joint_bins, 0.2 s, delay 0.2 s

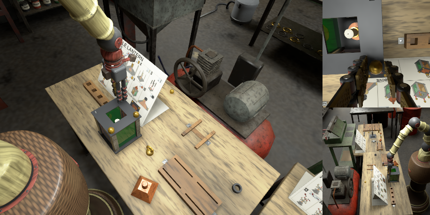R joints -5 9 39 102 0 29 -164, 505 42 200, 0 0 -100, 20 98 0, 31. Torso joints 351. Camera 139 -424 863, 51 34 -79, 61 -79 6

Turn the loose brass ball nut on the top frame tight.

127 128 128 128 127 129 213 40 128
